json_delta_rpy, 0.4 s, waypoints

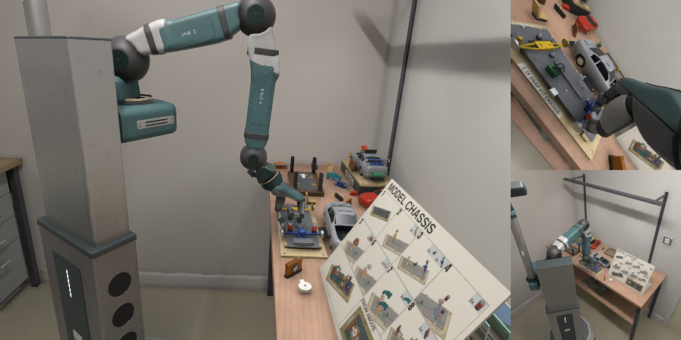R 330 -352 64, -8 -10 -99, 72 -69 1, 12, tips 15 28 124, 15 66 125, 6 43 71. Base. Camera -483 -804 539, 77 55 -32, 59 -81 3

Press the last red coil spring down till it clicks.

{"arm": {"position": {"x": -1.4, "y": -1.2, "z": 16.8}, "rotation": {"roll": 3.8, "pitch": -6.7, "yaw": -10.5}, "thumb": {"thumb_x": 0.7, "thumb_y": 0.7, "thumb_z": 0.1}, "index": {"index_x": -0.1, "index_y": -0.4, "index_z": 0.0}, "middle": {"middle_x": 0.0, "middle_y": 0.5, "middle_z": 2.5}}}
